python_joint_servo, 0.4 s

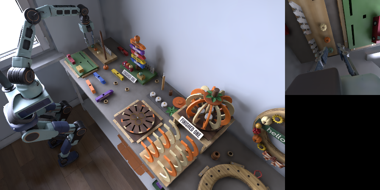R joints -44 49 -43 71 33 72 92, 593 215 98, -1 1 -100, -100 0 1, 40. Torso joints 219. Base. Camera 90 -1091 1053, 39 49 -78, 77 -64 -1
arm.servo_j([-0.766, 0.861, -0.742, 1.231, 0.577, 1.263, 1.598])
arm.gripper.move(0.040)
torso.move(0.219)
base.move(0.000, 0.000, 0.000)

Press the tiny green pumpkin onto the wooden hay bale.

arm.servo_j([-0.733, 0.915, -0.725, 1.119, 0.590, 1.299, 1.630])
